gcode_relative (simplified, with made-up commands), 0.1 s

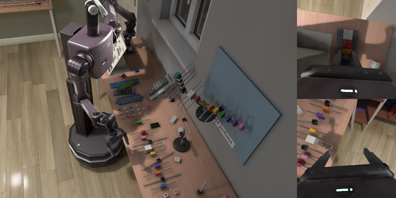R 436 -399 109, 45 -19 -88, -39 -92 0, 110. L -31 702 89, -20 20 -96, 71 70 0, 30. Base. Camera 797 -1141 1448, -20 66 -73, 92 37 9

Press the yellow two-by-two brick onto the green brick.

T1 G91 G1 X0.0 Y-0.5 Z-0.2
T2 G91 G1 X0.5 Y0.0 Z-4.0 A0.0 B0.0 C0.0 S20.3
